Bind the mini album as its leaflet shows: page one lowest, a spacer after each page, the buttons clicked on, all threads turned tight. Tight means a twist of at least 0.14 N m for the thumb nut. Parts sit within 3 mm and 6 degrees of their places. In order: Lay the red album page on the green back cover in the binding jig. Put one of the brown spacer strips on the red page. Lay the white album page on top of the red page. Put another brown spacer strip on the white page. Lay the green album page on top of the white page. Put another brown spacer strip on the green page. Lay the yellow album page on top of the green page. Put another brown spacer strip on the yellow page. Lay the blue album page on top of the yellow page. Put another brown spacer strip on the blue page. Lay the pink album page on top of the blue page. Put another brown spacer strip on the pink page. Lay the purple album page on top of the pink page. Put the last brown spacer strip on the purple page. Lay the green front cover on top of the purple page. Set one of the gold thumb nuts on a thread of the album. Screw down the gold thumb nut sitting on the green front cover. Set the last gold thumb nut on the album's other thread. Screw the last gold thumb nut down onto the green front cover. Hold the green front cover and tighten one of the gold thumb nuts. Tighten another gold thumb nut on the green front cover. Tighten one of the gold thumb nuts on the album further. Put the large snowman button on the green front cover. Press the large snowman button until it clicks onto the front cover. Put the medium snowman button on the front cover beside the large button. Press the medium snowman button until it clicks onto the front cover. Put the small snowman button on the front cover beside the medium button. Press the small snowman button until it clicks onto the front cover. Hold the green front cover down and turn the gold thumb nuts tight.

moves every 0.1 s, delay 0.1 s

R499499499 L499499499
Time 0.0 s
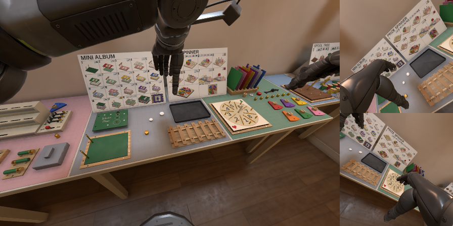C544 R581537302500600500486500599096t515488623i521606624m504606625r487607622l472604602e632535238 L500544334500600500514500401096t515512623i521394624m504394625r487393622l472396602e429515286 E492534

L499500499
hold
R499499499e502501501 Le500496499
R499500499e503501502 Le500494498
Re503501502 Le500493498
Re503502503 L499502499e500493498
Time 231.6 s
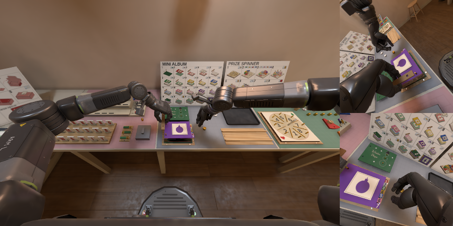C548 R538625341485596475505526596009t514535624i524559626m507559625r490540565l478540558e607539294 L490623342498600500400498495014t515468624i523440626m507439626r490458557l478459552e402568304 E500547

R502497493522473491500 L507511490500499500500i500503499r500501503l501501503
R501497494520476492500l501499501 L503513496t500497499i500502499m499501499r500501504l501501503
R500499496512486495500 L500508498l501501503
L499502499m500501500r500501503
R499499500501499500500 Lt501495499l500500502
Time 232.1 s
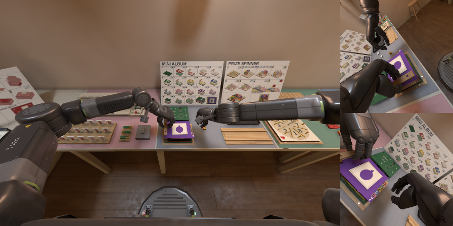C548 R539625340500600500474501597009t514535624i524559626m507559625r490540566l479539560e612542290 L492628340498600499400498494015t515469624i524440626m506439625r490459561l479460555e402570303 E500547

Lt501492498i499504499m500503499r500499500l501500500
Lr500499498l500500498
Lt501494499
L499501499501500499500r500500498
R500499499 L499503499i499503499
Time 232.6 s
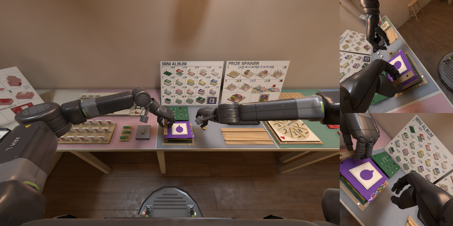C548 R539625340500600500473500596009t514535624i524559626m507559625r490540566l479539560e612542289 L492628340498600500400498494015t515469625i524440626m506439625r490459560l479460554e402571303 E500547

L500503499501500499500t501495498m500502499
L500503499502500498500t501496499m500501500r500500501l500500501
L500503499502500498500i500502499r500500502
L499503499501500498500t501494499i500503499m500502500l501500502
L499503499t501493498m500503499r499500500l501500500
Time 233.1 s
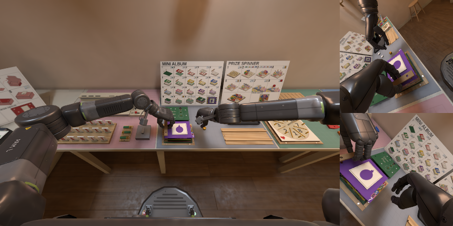C548 R539625340500600500474500596009t514535624i524559626m507559625r490540566l479539560e612542289 L492630340501600502400501494015t515469624i524440626m506439626r490459561l478460555e401572302 E500547

L499503499r500500498
L500503499t500494499
L500503499t500495499r500500499
L500503499t500494499
L499502499t501494499
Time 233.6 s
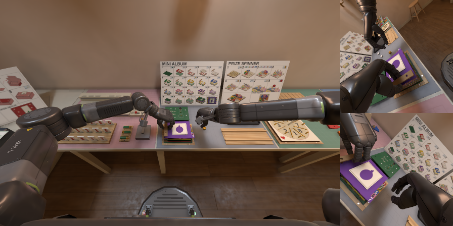C548 R539625340500600500474500596009t514535624i524559626m507559625r490540566l479539560e612542289 L492633340501600502400502494015t515469624i524440626m507439626r490459560l479460555e401574302 E500547

L499501499t501496499m500502499
Li500502500r500500501
Lt500497499m500501499r500500502l500500501
Ll500500502
Lt500498499r500500502
